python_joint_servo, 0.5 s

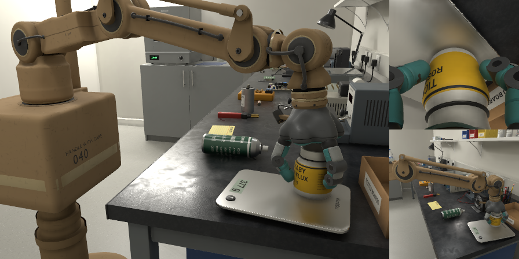R joints 16 81 102 -2 82 -23, 812 -232 60, 12 -6 -99, 99 13 11, 64, tips 0 -41 119, 37 21 119, -38 22 119. Torso joints 172. Camera 778 -819 309, -30 91 -29, 95 30 -2
arm.servo_j([0.281, 1.405, 1.787, -0.028, 1.439, -0.408])
arm.gripper.move(0.064)
arm.move_thumb(0.000, -0.041, 0.119)
arm.move_index(0.037, 0.021, 0.119)
arm.move_middle(-0.038, 0.022, 0.119)
torso.move(0.172)

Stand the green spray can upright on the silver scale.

arm.servo_j([0.278, 1.330, 1.719, -0.036, 1.442, -0.352])
arm.gripper.move(0.100)
arm.move_thumb(0.000, -0.061, 0.120)
arm.move_index(0.053, 0.031, 0.119)
arm.move_middle(-0.054, 0.031, 0.120)
